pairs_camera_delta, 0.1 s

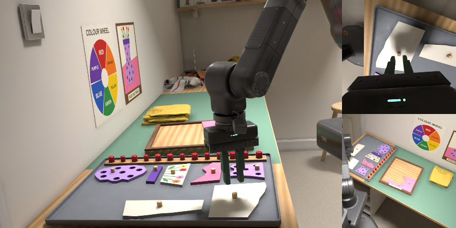R 141 143 891, 10 97 24, -98 14 -16, 21. Base. Camera 420, -10 -97 -23

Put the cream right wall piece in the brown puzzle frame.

position x=+0 y=+13 z=+1 rotation rx=-0.4 ry=+0.0 rz=+0.1
